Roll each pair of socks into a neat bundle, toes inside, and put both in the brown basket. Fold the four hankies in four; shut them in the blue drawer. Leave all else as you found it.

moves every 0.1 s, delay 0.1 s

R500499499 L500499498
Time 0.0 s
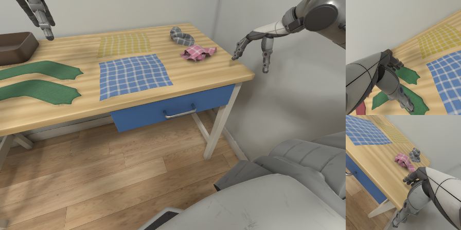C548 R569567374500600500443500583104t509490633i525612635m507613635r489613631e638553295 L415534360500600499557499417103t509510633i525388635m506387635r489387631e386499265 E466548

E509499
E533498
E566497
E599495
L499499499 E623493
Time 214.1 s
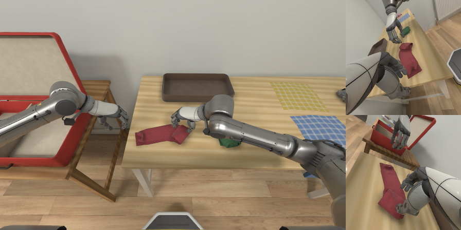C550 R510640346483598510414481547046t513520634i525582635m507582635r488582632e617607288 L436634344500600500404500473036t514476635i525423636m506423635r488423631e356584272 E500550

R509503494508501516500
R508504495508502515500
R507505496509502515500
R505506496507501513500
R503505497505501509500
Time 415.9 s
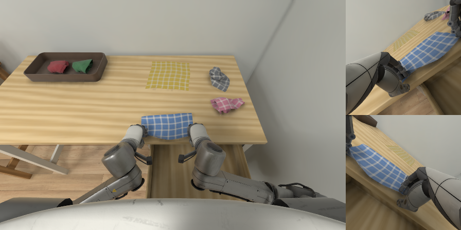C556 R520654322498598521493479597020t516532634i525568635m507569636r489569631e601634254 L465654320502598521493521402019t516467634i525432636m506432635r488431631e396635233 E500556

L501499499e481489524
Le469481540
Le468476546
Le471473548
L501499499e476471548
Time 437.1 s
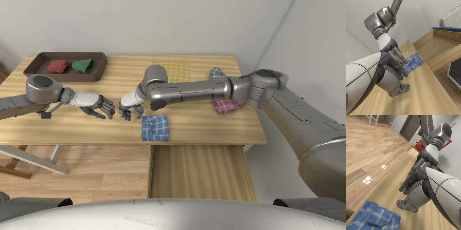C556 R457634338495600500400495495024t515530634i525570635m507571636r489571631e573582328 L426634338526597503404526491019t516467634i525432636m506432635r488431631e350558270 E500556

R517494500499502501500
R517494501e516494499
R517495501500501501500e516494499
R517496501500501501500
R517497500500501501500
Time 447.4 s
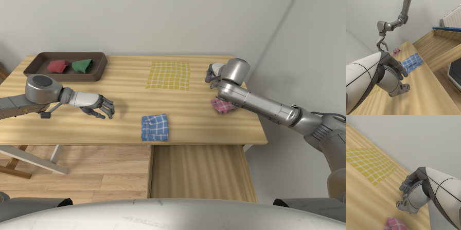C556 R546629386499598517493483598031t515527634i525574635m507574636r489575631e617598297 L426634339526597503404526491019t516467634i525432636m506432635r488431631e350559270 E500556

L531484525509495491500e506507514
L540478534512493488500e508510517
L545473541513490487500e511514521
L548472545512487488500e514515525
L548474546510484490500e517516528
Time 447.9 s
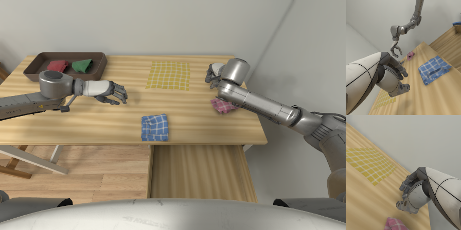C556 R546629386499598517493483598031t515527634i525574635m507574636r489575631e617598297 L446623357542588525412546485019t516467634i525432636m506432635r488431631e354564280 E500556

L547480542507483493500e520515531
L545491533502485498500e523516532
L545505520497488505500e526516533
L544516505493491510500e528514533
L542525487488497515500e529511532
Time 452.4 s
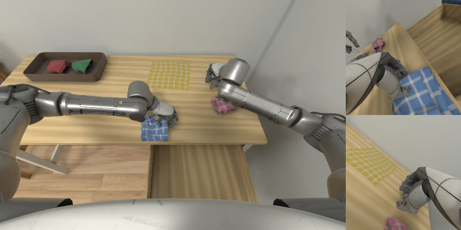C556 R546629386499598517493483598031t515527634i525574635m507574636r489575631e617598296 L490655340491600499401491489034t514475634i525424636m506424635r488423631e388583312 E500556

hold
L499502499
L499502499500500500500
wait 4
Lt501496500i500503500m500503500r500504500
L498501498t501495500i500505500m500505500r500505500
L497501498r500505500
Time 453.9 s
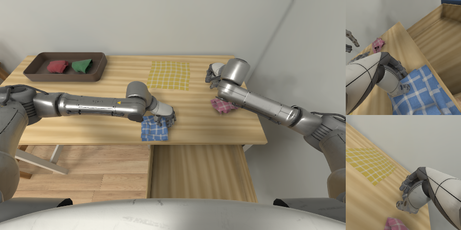C556 R546629386499598517493482598031t515527634i525574635m507574636r489575631e617598297 L488656340492600499401492489019t516468634i525432636m506433635r488433631e386582312 E500556

L496502498t501497500i500506500m500505500r500505500
Lt501496500i500506500m500505500r500506500
L497502498i500506500m500505500r500506500
L496502498t501496501i500507500m500505500r500506500
Lt501496500i499507499m500506499r500506500
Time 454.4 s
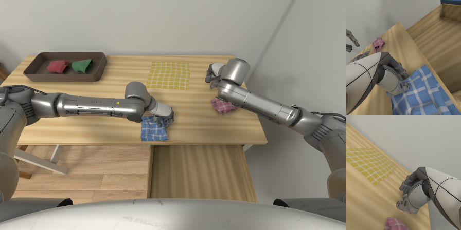C556 R546629386499598517493482598031t515527634i525574635m507574636r489575631e617598297 L487656340492600499401492489007t516463634i525439636m506440636r488442632e385582311 E500556

Lt501495500i499507499m500506500r500506500
L498502499t501493500i499507499m500506500
Lm500505500
Lt501493498m500502499
L499503499t502485495i498508497m500505497
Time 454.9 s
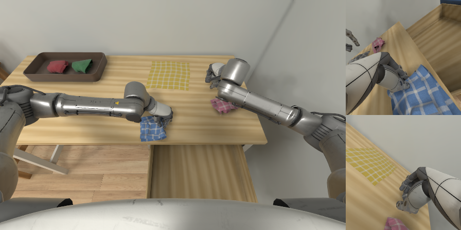C556 R546629386499598518493482598031t515527634i525574635m507574636r489575631e617598297 L487655340492600499401491489001t516463636i525446636m507446637r488449632e385582311 E500556

Lt503479493i498510496m500507497
Lt503478493i498510496
Lt503478493m499507497
Lt503478493
Lt503478493
Lt503478493
L499499499t503478493
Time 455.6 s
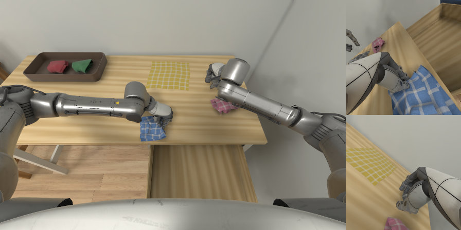C556 R546629386499598518493482598031t515527634i525574635m507574636r489575631e617598297 L487656340491600499401491489000t516463636i526448635m507446636r488449632e385582311 E500556

L498497499t503478493
L498494498500501499500t503478493
L497489498t503478493
L497486499500500499500t503478493
L498485499500500498500t503478493
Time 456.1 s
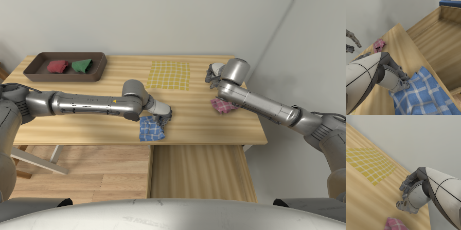C556 R546629386499598518493482598031t515527634i525574635m507574636r489575631e617598297 L486652340492600499401492490000t516462636i526448635m507445637r488449632e384579311 E500556

L498485499t503478493
L497485499500501499500t503478493
L498487499500501499500t503478493
L498490499t503478493
L498493499t503478493
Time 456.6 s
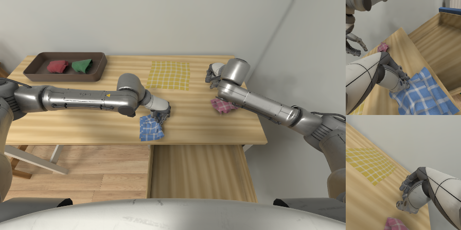C556 R546629386499598517493483598031t515527634i525574635m507574636r489575631e617598297 L485645340495600499401495491000t516462636i526448635m507445637r488449632e381575311 E500556

Lt503478493
Lt503478493
Lt503478493
Lt503478493
Lt503478493
L499496498t503478493
L497490498500501499500t503478493
L495481499501501498500t503478493
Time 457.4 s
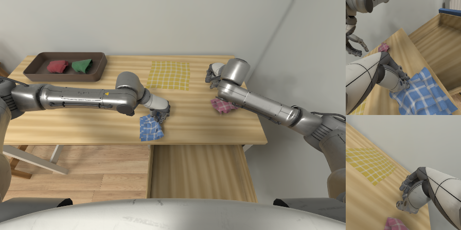C556 R546629386499598517493483598031t515527634i525574635m507574636r489575631e617598296 L484643339495600499401495491000t516462636i526448635m507445637r488449632e380573311 E500556

L494473498501501497500t503478493
L495469496500501497500t503478493
L499468495500501497500t503478493
L505471491500502497500t503478493
L512476486500502497500t503478493
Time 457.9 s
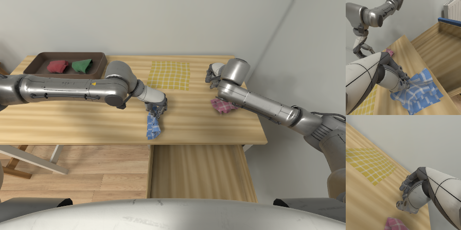C556 R546629386499598517493483598031t515527634i525574635m507574636r489575631e617598297 L483628338500600501400501493000t516462636i526448635m507445637r488449632e375564309 E500556

L518481482500501498500t503478493
L521485479500501498500t503478493
L522489478500501498500t503478493
L522493477500501498500t503478493
L522496477500502498500t503478493
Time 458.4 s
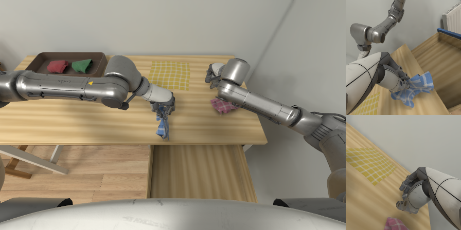C556 R546629386499598517493483598031t515527634i525574635m507574636r489575631e617598297 L493619328504600501400504496000t516462636i526448635m507445637r488449632e380566313 E500556

L522500476t503478493
L522504476499501498500t503478493
L522506476t503478493
L521507476500501498500t503478493
L520508477t503478493
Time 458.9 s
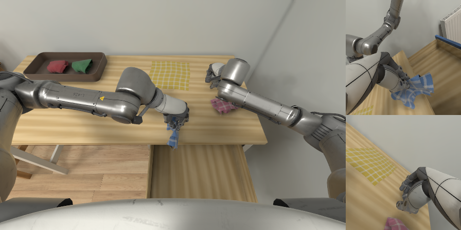C556 R546629386499598517493483598031t515527634i525574635m507574636r489575631e617598297 L505621316507600500400507498000t516462636i526448635m507445637r488449632e390578316 E500556

L521510477501501499500t503478493
L521512478500501499500t503478493
L520514480500501498500t503478493
L519517481t503478493
L518520484500501498500t503478493
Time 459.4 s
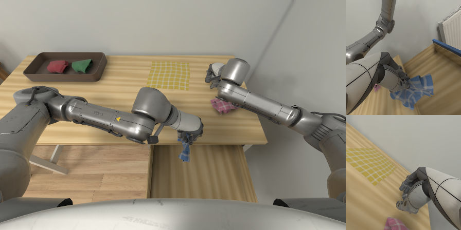C556 R546629386499598517493483598031t515527634i525574635m507574636r489575631e617598297 L517628305509600500400509500000t516462636i526448635m507445637r488449632e402593315 E500556

L516523487500500497500t503478493
L514525489500500497500t503478493
L512527490500500498500t503478493
L509525493501500498500t503478493
L506520495501500498500t503478493
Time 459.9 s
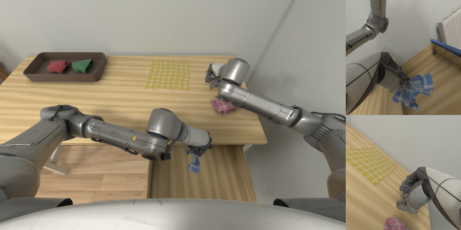C556 R546629386499598517493483598031t515527634i525574635m507574636r489575631e617598297 L525642298512599500401512500000t516462636i526448635m507445637r488449632e408607308 E500556

L503512497t503478493
L501505498500500499500t503478493
Lt503478493
Lt503478493
Lt503478493
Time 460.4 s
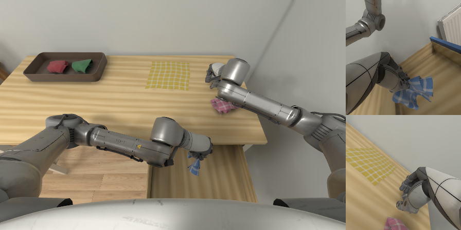C556 R546629386499598517493483598031t515527634i525574635m507574636r489575631e617598297 L527647298514599500401514500000t516462636i526448635m507445637r488449632e408609306 E500556

Lt503478493
Lt503479493
Lt503479493
Lt503478493
Lt503478493
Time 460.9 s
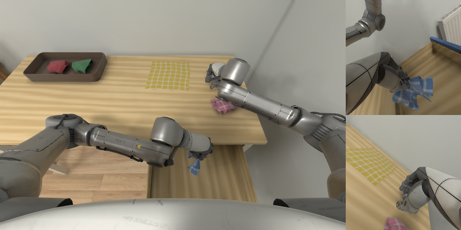C556 R546629386499598517493483598031t515527634i525574635m507574636r489575631e617598297 L527646298514599500401514500000t516462636i526448635m507445637r488449632e408609306 E500556

Lt503478493
Lt503479493
Lt503479493
Lt503478493
Lt503478493
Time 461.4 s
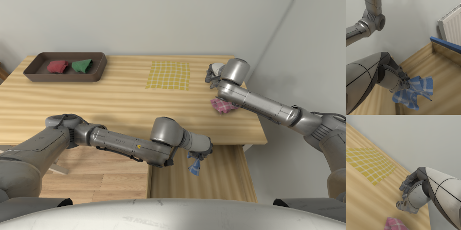C556 R546629386499598517493483598031t515527634i525574635m507574636r489575631e617598297 L527646298514599500401514500000t516462636i526448635m507445637r488449632e408609306 E500556

Lt503478493
Lt503479493
Lt503479493
Lt503478493
Lt503478493
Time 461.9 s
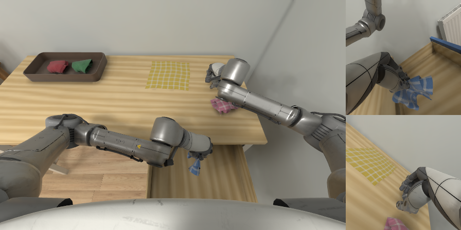C556 R546629386499598517493483598031t515527634i525574635m507574636r489575631e617598297 L527646298514599500401514500000t516462636i526448635m507445637r488449632e408609306 E500556

Lt503478493
Lt503479493
Lt503479493
Lt503478493
Lt503478493
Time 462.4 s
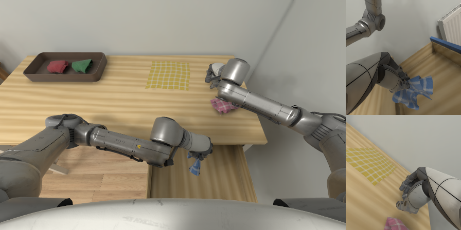C556 R546629386499598517493483598031t515527634i525574635m507574636r489575631e617598297 L527646298514599500401514500000t516462636i526448635m507445637r488449632e408609306 E500556

Lt503478493
Lt503479493
L500503499500500501500t503479493
L501508499500500502500t503478493
L503514499500500503500t503478493
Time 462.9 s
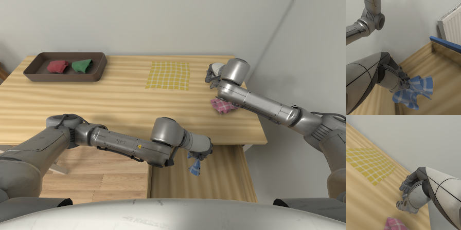C556 R546629386499598517493483598031t515527634i525574635m507574636r489575631e617598297 L527648298513599500401513500000t516462636i526448635m507445637r488449632e409610306 E500556

L505518500500500503500t503478493e510502502
L507520500500500504500t503479493
L508520499500499505500t503479493
L510518499500499504500t503478493
L512517499500500504500t503478493
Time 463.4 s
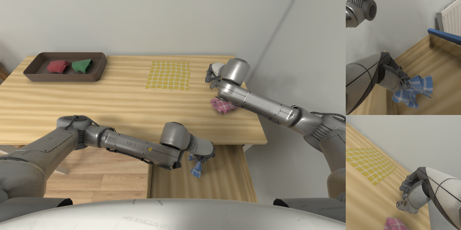C556 R545629386499598517493483598031t515527634i525574635m507574636r489575631e617598297 L531659298505600499400505499000t516462636i526448635m507445637r488449632e416613306 E500556

L514516499501500504500t503478493
L515515499501500504500t503479493
L515514499500500504500t503479493
L515514499500500504500t503478493
L515515499500500503500t503478493
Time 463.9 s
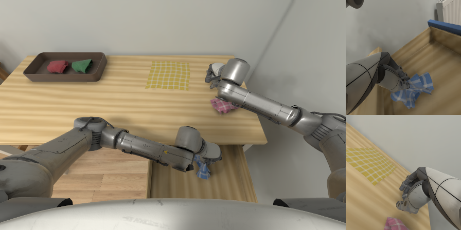C556 R545629386499598517493483598031t515527634i525574635m507574636r489575631e616598297 L539668298496600500400496500000t516462636i526448635m507445637r488449632e428615307 E500556

L515514499501500502500t503478493
L515514499501500502500t503478493
L515514499t503478493
L516513499500500501500t503478493
L516513499500500501500t503478493
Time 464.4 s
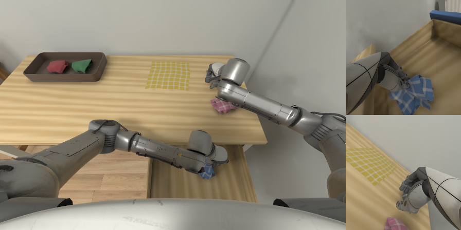C556 R545629386499598517493483598031t515527634i525574635m507574636r489575631e616598297 L548676298493600500400493500000t516462636i526448635m507445637r488449632e439618305 E500556

L516513499500500501500t503478493
L516513499t503478493
L517511499t503478493
L517510499t503478493
L514509499t503478493
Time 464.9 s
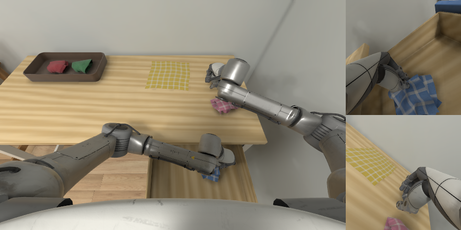C556 R545629386499598517493483598031t515527634i525574635m507574636r489575631e616598297 L557684298491600500400491500000t516462636i526448635m507445637r488449632e450619303 E500556

L510506499t503478493
L505502499t503478493
Lt503478493
Lt503478493
Lt503478493
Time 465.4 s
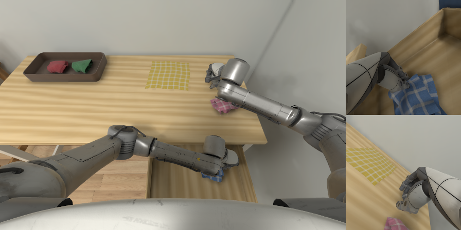C556 R545629386499598517493483598031t515527634i525574635m507574636r489575631e616598297 L560685298492600500400492500000t516462636i526448635m507445637r488449632e453620301 E500556

Lt503478493
Lt503478493
L500500499t503478493
L501501499t503478493
L503503499500500498500t503478493
L505505499500500497500t503478493
L507506499500500496500t503478493
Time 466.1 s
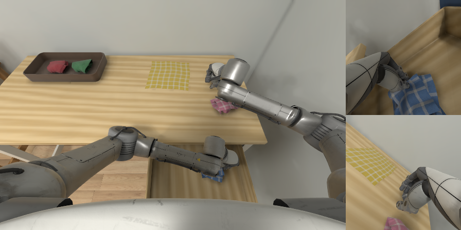C556 R545629386499598517493483598031t515527634i525574635m507574636r489575631e616598297 L562687298494600500400494500000t516462636i526448635m507445637r488449632e453621300 E500556

L507506499501500496500t503479493
L506505499501500496500t503479493
L505504499500500497500t503478493
L502503500500500498500t503478493
L500502500t503478493
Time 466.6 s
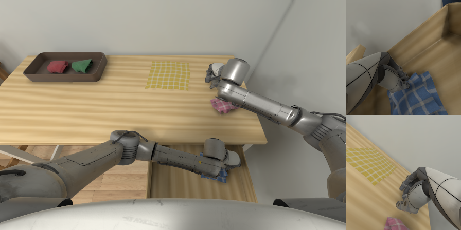C556 R545629386499598518493482598031t515527634i525574635m507574636r489575631e616598297 L566690298499600500400499500000t516462636i526448635m507445637r488449632e455623298 E500556

Lt503478493
Lt503478493
Lt503478493
Lt503478493
L499499499t503478493
Lt503478493
Lt503478493
Lt503478493
L499499499t503478493
Lt503478493
Lt503478493
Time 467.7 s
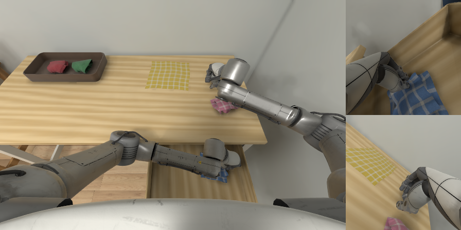C556 R545629386499598517493482598031t515527634i525574635m507574636r489575631e616598297 L566689298500600500400500500000t516462636i526448635m507445637r488449632e454623297 E500556

Lt503478493
Lt503479493
Lt502486495i498502499m500502498r500495500
Lt500498498i499490501m500491499r500484501
Lt499507498i499487500m500482500r500482500
Lt498510499i500481500m499485499r500489499
Li500486499m499491499r500492499
Lt499504500i500493500m500498499
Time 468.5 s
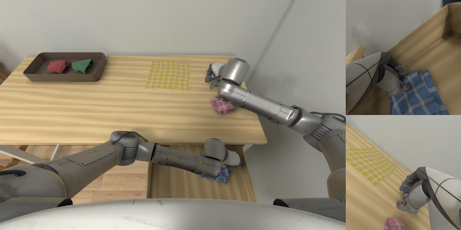C556 R545629386499598517493483598031t515527634i525574635m507574636r489575631e616598297 L566689298500600500400500500021t515468634i525432635m506429636r488432631e454623297 E500556

hold
hold
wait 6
L500498500
L500497500
hold
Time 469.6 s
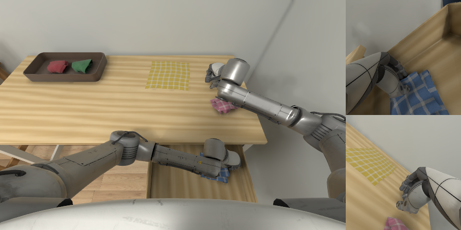C556 R545629386499598517493483598031t515527634i525574635m507574636r489575631e616598297 L566689298500600500400500500026t515471634i525428635m507428635r488428631e455623298 E500556

hold
hold
L499491500
L498482500
L498473499
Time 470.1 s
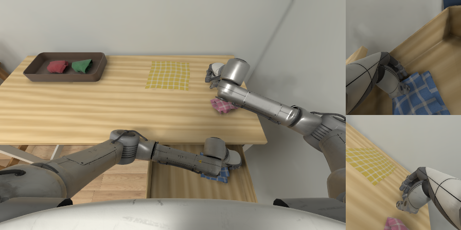C556 R545629386499598517493482598031t515527634i525574635m507574636r489575631e616598297 L566685298500600500400500500026t515471634i525428635m507428635r488427631e454622299 E500556

L497467498499500499500
L496463499
L493463500500499499500
L488465499500499498500
L484467500500499497500
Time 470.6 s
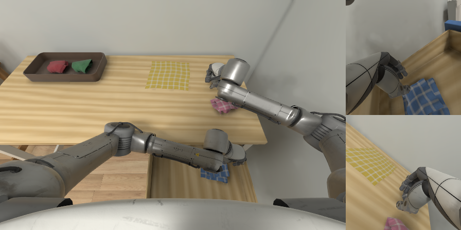C556 R545629386499598517493483598031t515527634i525574635m507574636r489575631e616598297 L562666298502600500400502499026t515471634i525428635m507428635r488427631e448618305 E500556

L480469500500499497500
L477470500500499498500
L475472499500499498500
L474474500500499498500
L471477500500499498500e472491507
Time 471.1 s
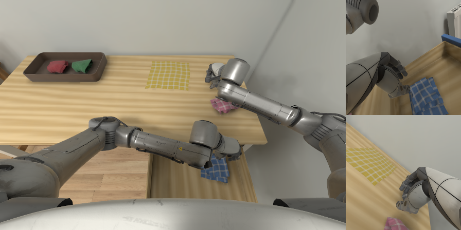C556 R545629386499598517493483598031t515527634i525574635m507574636r489575631e616598297 L551651299508600500400508497026t515471634i525428635m507428635r488427631e435615308 E500556

L469478500500498498500e470491505
L468480502500495498500
L468482503500494499500
L467484504500494499500
L467485505500494499500
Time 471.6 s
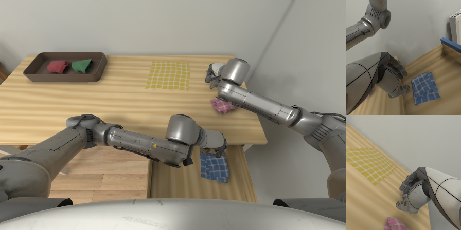C556 R545629386499598517493482598031t515527634i525574635m507574636r489575631e617598297 L534640300512599501401512488026t515471634i525428635m507428635r488427631e418613307 E500556

L466487506500494499500
L465489507500494499500
L465491508500494499500
L466493507500494499500
L472495506500496500500
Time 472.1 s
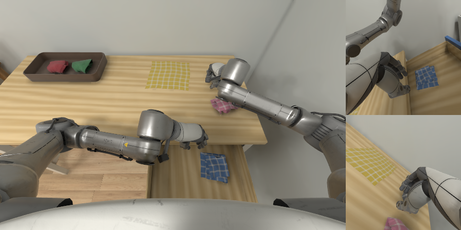C556 R546629386499598517493483598031t515527634i525574635m507574636r489575631e617598297 L516634305514599503404514477026t515471634i525428635m507428635r488427631e399610301 E500556

L480497504500497500500
L490499502
hold
hold
L506502496500501500500t500502500i500498500m500498500r500498500
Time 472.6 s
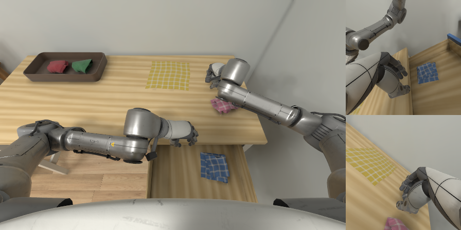C556 R546629386499598517493483598031t515527634i525574635m507574636r489575631e617598297 L510634306514599503404514474026t515471634i525428635m507428635r488427631e393608299 E500556

L512505493500502500500t499505500i500494500m500494500r500495500
L519509490501503501500t499506500i500494500m500494500r500494500
L525512488501504500500
L527515487500505500500
L526517487500504500500
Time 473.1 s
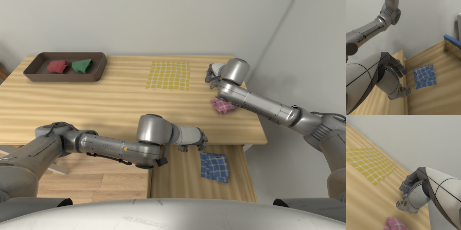C556 R546629386499598517493483598031t515527634i525574635m507574636r489575631e617598297 L521640301514599503403514480038t514476634i525422635m507422635r488421631e404614300 E500556

L524519488500504500500
L522520488500505500500
L521521489501505500500
L520524490501505500500
L518526492500504499500
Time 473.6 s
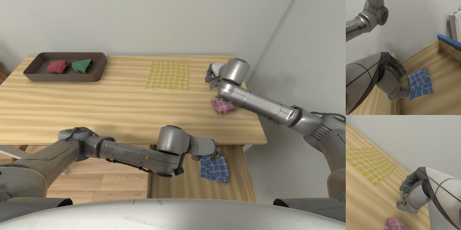C556 R545629386499598517493483598031t515527634i525574635m507574636r489575631e617598297 L534652295513599502401513489038t514477634i525422635m507422635r488421631e416620298 E500556

L516527493500503499500
L514528494
L512529495
L511530495500500500500e510508492
L510530496e509507492
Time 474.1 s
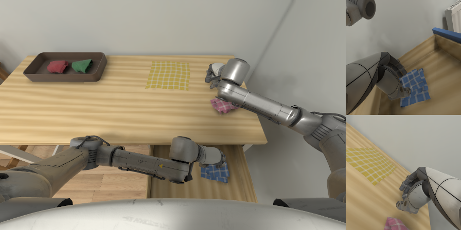C556 R545629386499598517493482598031t515527634i525574635m507574636r489575631e616598297 L542668293513599501401513492038t514477634i525422635m507422635r488421631e423626293 E500556

L507531497e507509489
L505531497500501499500e505509488
L503532498e504508489
L500531499
L499525499
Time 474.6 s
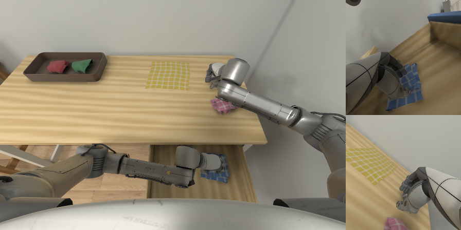C556 R545629386499598517493483598031t515527634i525574635m507574636r489575631e616598297 L545686292513599501401514493038t514477634i525422635m507422635r488421631e426631287 E500556

L499517499
L499509499
hold
hold
hold
L498503499t500500501i500501500m500501500r500502500
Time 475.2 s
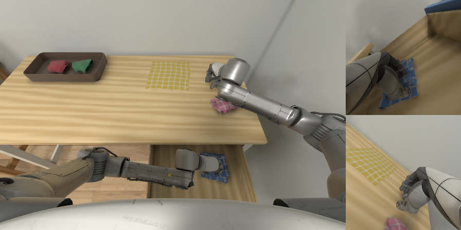C556 R546629386499598517493483598031t515527634i525574635m507574636r489575631e617598297 L545690292513599501401513493038t514476634i525422635m507422635r488421631e427632285 E500556

L497502499t501496500i500505500m500505500r500505500
L496502499
L496502499t500497500i500505500m500505500r500505500
L496502499t500498501i500505500m500505500r500505500
L496502498t500498501i500505500m500505500r500505500
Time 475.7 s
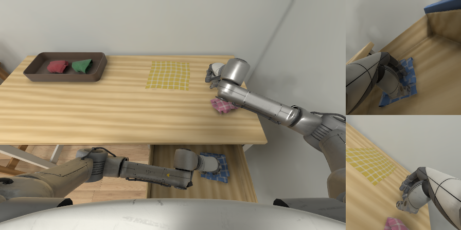C556 R546629386499598517493483598031t515527634i525574635m507574636r489575631e617598297 L543690292513599501401513493026t515471634i525428635m507428635r488428631e425631285 E500556

L495501498t500498501i500505500m500505500r500505500
L495501499t500497500i500505500m500505500r500505500
L495501499t500497500i500505500m500505500r500505500
L495501499t500497500i500505500m500505500r500505500
L496500499i500505500m500505500r500505500
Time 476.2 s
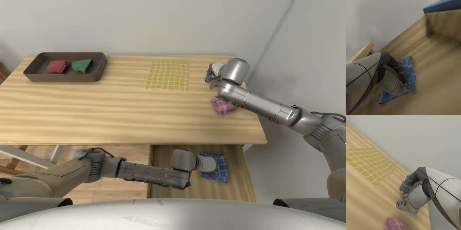C556 R545629386499598517493483598031t515527634i525574635m507574636r489575631e616598297 L541690292514599501401514493011t516464633i525436636m507436635r488436631e423631284 E500556

L496500499t500499501i500505500m500505500r500505500
L496500499t500499501i500505500m500505500r500505500
L496500499t500498501i500506500m500505500r500505500
Lt500498501i500506500m500505500r500505500
L498500499t500497501i500506499m500505500r500505500
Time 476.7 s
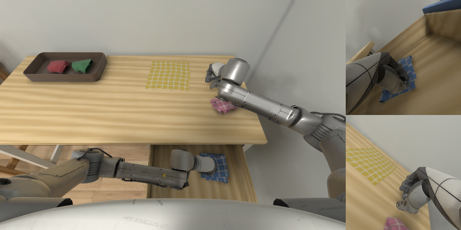C556 R545629386499598517493482598031t515527634i525574635m507574636r489575631e617598297 L540690292514599501401514493000t517459634i525444636m507444635r488444632e422631284 E500556

Lt501496501i500505499m500505500r500505500
Lt501495500
Lt501493500
Lt501494498i499504499m499503499
Lt501488496i498507498m499504498
